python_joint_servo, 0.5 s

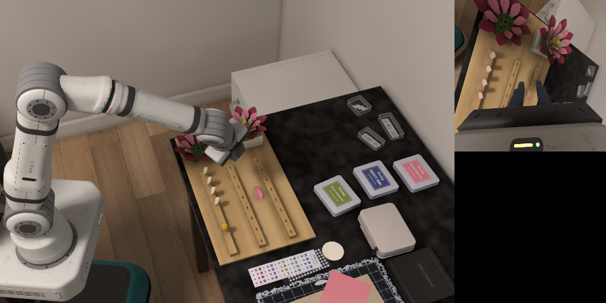R joints -14 14 107 31 44 33, 562 205 132, 21 42 -88, 58 68 46, 24. Torso joints 290. Base. Camera 642 -741 1258, -7 64 -76, 100 9 -2
arm.servo_j([-0.240, 0.242, 1.874, 0.538, 0.768, 0.575])
arm.gripper.move(0.024)
torso.move(0.290)
base.move(0.000, 0.000, 0.000)

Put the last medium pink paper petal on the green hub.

arm.servo_j([-0.006, 0.599, 1.497, 0.699, 1.303, 0.892])
